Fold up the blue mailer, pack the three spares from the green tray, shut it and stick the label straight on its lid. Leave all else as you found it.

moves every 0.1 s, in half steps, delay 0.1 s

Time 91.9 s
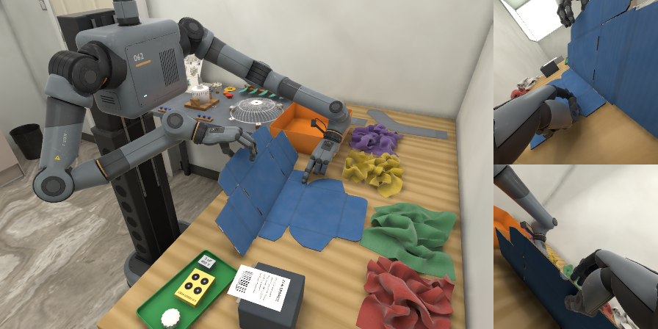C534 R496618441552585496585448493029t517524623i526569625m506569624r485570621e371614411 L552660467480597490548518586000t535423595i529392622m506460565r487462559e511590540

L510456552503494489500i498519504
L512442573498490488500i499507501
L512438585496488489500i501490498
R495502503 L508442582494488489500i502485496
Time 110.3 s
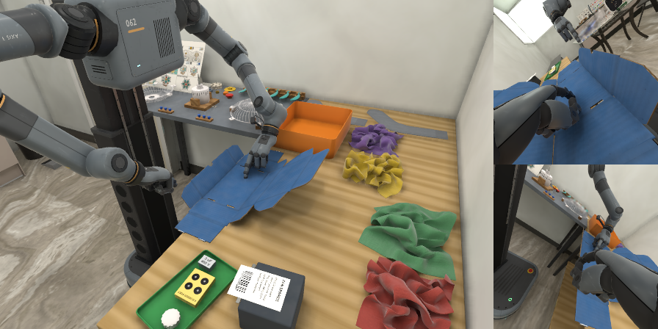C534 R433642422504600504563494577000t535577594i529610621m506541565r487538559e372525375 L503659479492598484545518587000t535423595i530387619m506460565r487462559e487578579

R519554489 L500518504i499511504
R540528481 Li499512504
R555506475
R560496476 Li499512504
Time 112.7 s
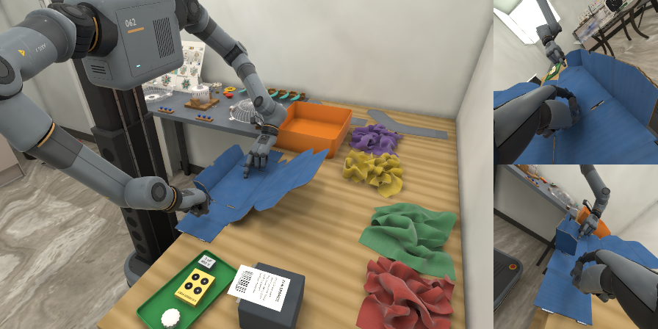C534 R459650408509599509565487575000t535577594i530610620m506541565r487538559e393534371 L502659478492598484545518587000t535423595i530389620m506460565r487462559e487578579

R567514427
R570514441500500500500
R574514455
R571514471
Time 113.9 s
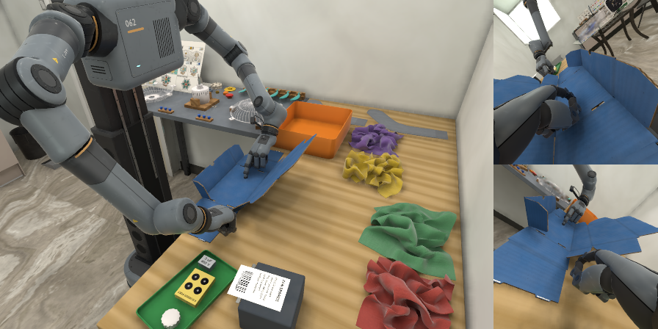C534 R477654399509599510566486574000t535577594i529609620m506541565r487538559e406540372 L502659478492598484545518587000t535423595i529390621m506460565r487462559e487578579

R494476556
R508484560
R518494558
R526504552i500501500
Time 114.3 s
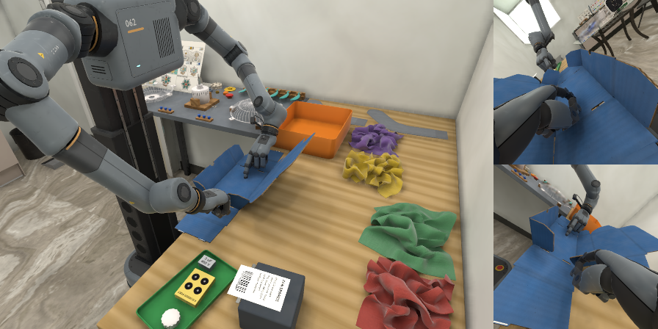C534 R474649411509599510566486574000t535577594i529609621m506541565r487538559e402537372 L502659478492598484545518587000t535423595i529390621m506460565r487462559e487578579

R530510543
R529514532i500501500
R519512517i500502500
R507506505
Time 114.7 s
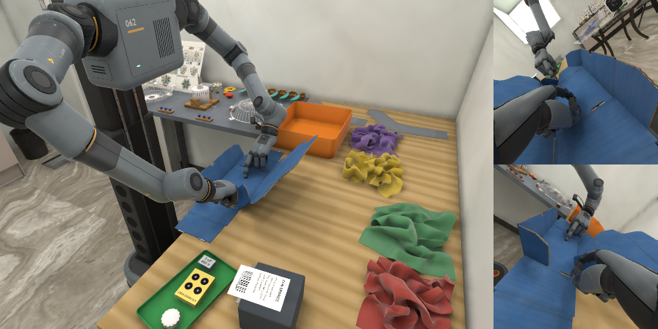C534 R480651420509599511565486574000t535577594i529609621m506541565r487538559e407542373 L502659478492598484545518587000t535423595i530390620m506460565r487462559e487578579

R500500496
R494496489
R485492476 Li498515505
R474488462
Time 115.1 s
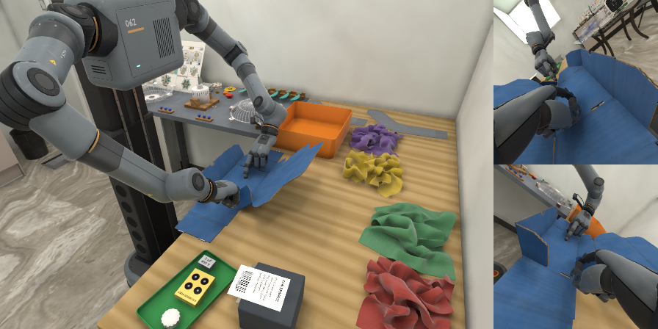C534 R480651420509599511565486574000t535577594i530611621m506541565r487538559e406542373 L502659478492598484545518587000t535423595i530390620m506460565r487462559e487578579

R459482454
R443478454i500500499
R427474462502504499500 Li498515504
R420470475504508498500e418462499 Li499514504
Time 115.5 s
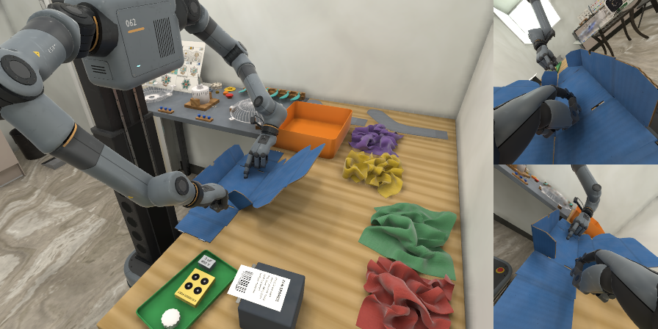C534 R471647411510599510565486574000t535577594i530610621m506541565r487538559e398535371 L502659478492598484545518587000t535423595i530390621m506460565r487462559e487578579

R421466493506518494500e402468508
R428462510509526491500 Li499514504
R431460515509530488500
R433462516509530488500
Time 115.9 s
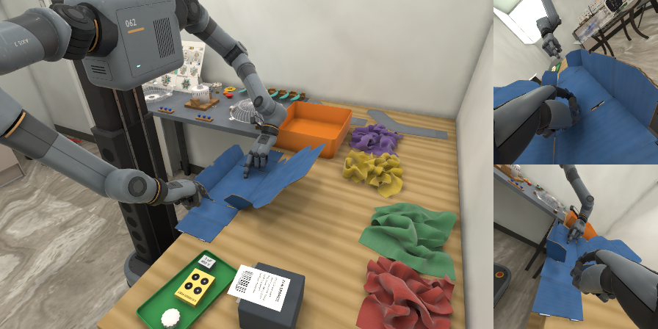C534 R454639409516598513574479565000t535577594i530610620m506541565r487538559e377528373 L502659478492598484545518587000t535423595i529390621m506460565r487462559e487578579

R457476510506520494500
R487494505
hold
Li499514503
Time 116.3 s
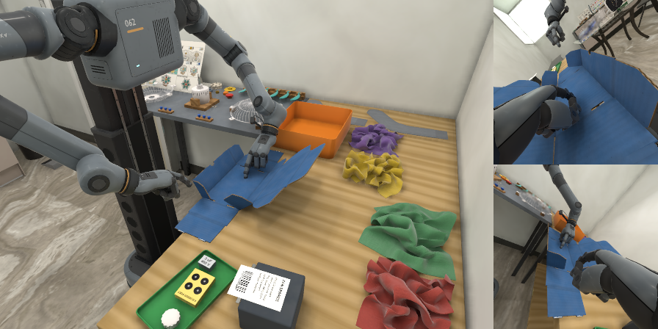C534 R444633412523596515581472552000t535577594i530610620m506541565r487538559e364523378 L502659478492598484545518587000t535423595i529390621m506460565r487462559e487578579

R502502499500500500500 L502520508
hold
Rt500499502i500499501
Rt499486514m500498510r500498504
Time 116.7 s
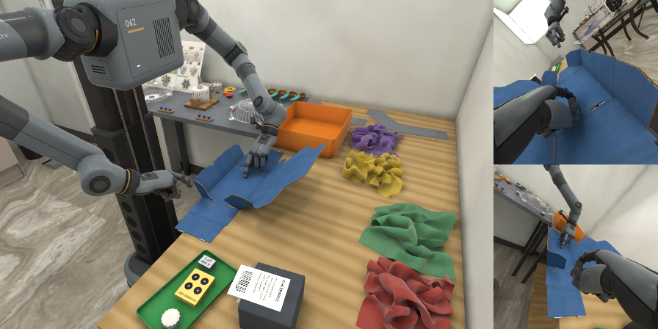C534 R444634412523596515581472552000t535577594i530610620m506541565r487538559e364523378 L502659478492598484545518587000t535423595i530390620m506460565r487462559e487578579

Rt494458529i500497503m500508537r501498524 Li498515504
Rt488432529i500496503m500536555r499524555
Rt486432517m500559548r496561557 Li498516505
Rt486445500m500553525r495564537
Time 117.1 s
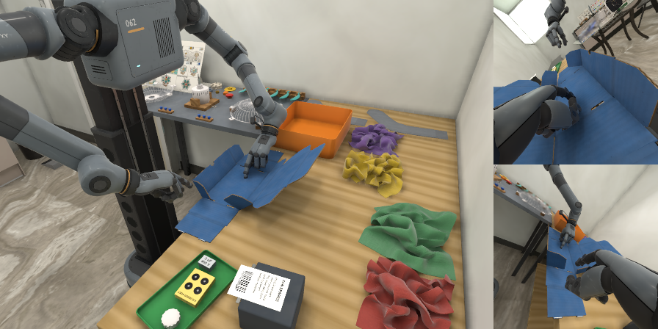C534 R444634412523596515581472552018t531543622i529609622m506546600r488535585e364523378 L502659478492598484545518587000t535423595i530390620m506460565r487462559e487578579

Rm500532505r496550509
Rt495485496m500518499
Rr499510498
hold
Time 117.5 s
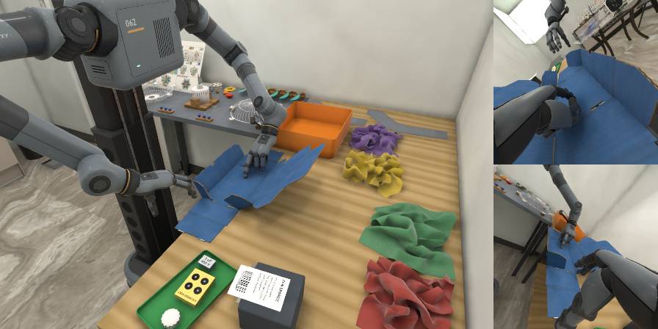C534 R444634412523596515581472552096t517489622i529606623m506601625r482603622e364523378 L502659478492598484545518587000t535423595i530390620m506460565r487462559e487578579

Rt500499500m500502500
hold
R502500499500502500500t500502501i500498501m500497501r500497500
R500502504502512495500t500507502i499493501m500491500r501492500
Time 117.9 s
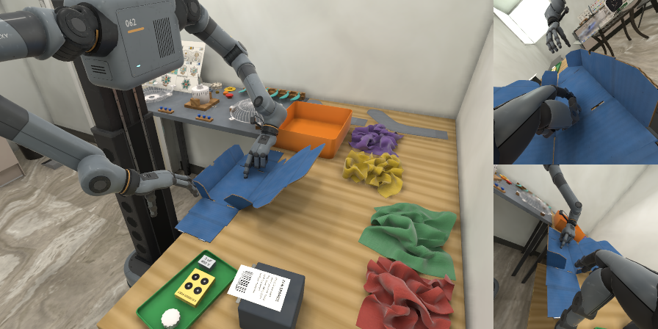C534 R444634412523596515581472552096t517487622i529606623m506607624r482607621e364523378 L502659478492598484545518587000t535423595i530390621m506460565r487462559e487578579

R498506508504524486500t500513502i499489501m500488500r501488500
R495508512505530484500i499488501m500489500r501488500
R495506512502532483500t500512500i499488500m500488500r501488500
R497508511502534483500t500510500i499489500m500488500r501488500
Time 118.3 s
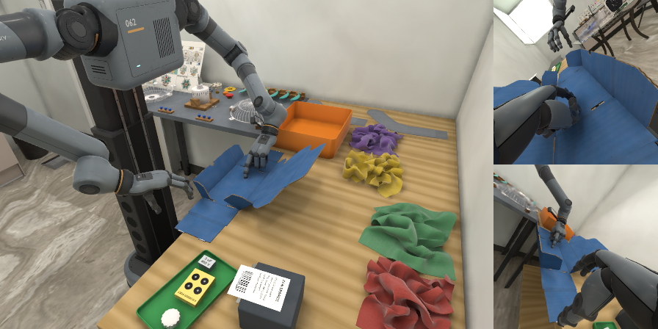C534 R444634414535593512586463536078t517499624i528593625m506594625r483593621e362524378 L502659478492598484545518587000t535423595i530390621m506460565r487462559e487578579

R497508511503532485500t500510500i499490500m500488500r501490500e489530504
R495508512503532485500t500502500i500499500m500499500r500495500
R495508512502532483500t500513499i500494499m500497499r500497500
R498508513502534483500t500501500i500497500m500498500
